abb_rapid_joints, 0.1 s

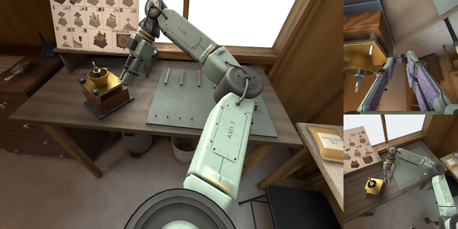R joints 25 98 -75 75 -43 100 105, 681 240 158, -50 45 -74, -68 -73 2, 24. Torso joints 619. Base. Camera 234 10 487, 66 9 -75, 13 -99 0
MoveAbsJ [24.7,97.7,-74.9,74.8,-43.1,100.0,105.2], vmax, fine, tool0;
g_MoveTo 24.1;
Set_torso [619.2];
Set_base [0.0,0.0,0.0];

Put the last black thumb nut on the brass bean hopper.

MoveAbsJ [23.1,92.7,-73.3,68.3,-38.3,94.0,108.4], vmax, fine, tool0;
g_MoveTo 1.5;
